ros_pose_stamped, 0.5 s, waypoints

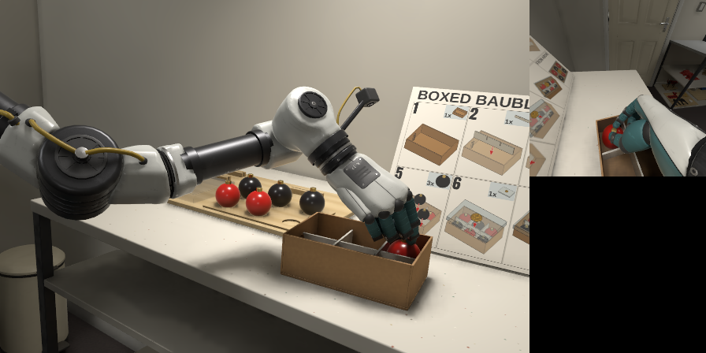R 483 -739 70, 49 -24 -84, -44 -90 0, 1, tips 16 36 125, 16 58 126, 7 44 68, -10 42 60, -21 41 54. Base. Camera -175 -967 315, 78 57 -25, 60 -80 5
pose: {position: {x: 0.4835, y: -0.7394, z: 0.0704}, orientation: {x: 0.935, y: -0.215, z: 0.275, w: 0.065}}
gripper: {position: 0.0006}
thumb: {thumb_x: 0.0157, thumb_y: 0.0358, thumb_z: 0.1246}
index: {index_x: 0.0161, index_y: 0.0584, index_z: 0.1255}
middle: {middle_x: 0.0066, middle_y: 0.0443, middle_z: 0.0678}
ring: {ring_x: -0.0100, ring_y: 0.0418, ring_z: 0.0600}
little: {little_x: -0.0212, little_y: 0.0406, little_z: 0.0544}
base: {forward: 0.0000, left: 0.0000, turn_left: 0.000}

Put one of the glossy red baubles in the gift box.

pose: {position: {x: 0.4844, y: -0.7395, z: 0.0637}, orientation: {x: 0.935, y: -0.212, z: 0.276, w: 0.059}}
gripper: {position: 0.0000}
thumb: {thumb_x: 0.0165, thumb_y: 0.0422, thumb_z: 0.1228}
index: {index_x: 0.0170, index_y: 0.0519, index_z: 0.1237}
middle: {middle_x: 0.0066, middle_y: 0.0443, middle_z: 0.0679}
ring: {ring_x: -0.0101, ring_y: 0.0418, ring_z: 0.0599}
little: {little_x: -0.0208, little_y: 0.0407, little_z: 0.0545}
base: {forward: 0.0000, left: -0.0001, turn_left: 0.000}
